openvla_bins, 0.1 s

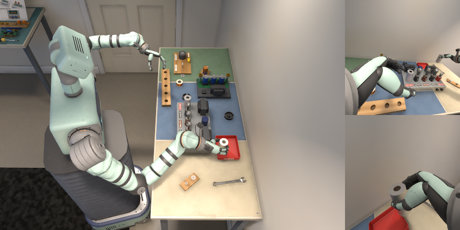R 243 140 1234, 68 -13 72, 61 64 -47, 35, tips 13 13 104, 17 61 105, 3 61 105. L -83 -261 1434, 17 99 -2, -98 16 -13, 56, tips 13 -5 105, 18 -74 106, 4 -74 105. Base. Camera 1262, 0 -60 -80

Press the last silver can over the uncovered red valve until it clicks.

114 117 126 128 127 125 63 128 128 128 128 128 128 128 128 128 128 128 128 128 128 128 178 128 128 128 128 128 128 128 128 128 128 128 128
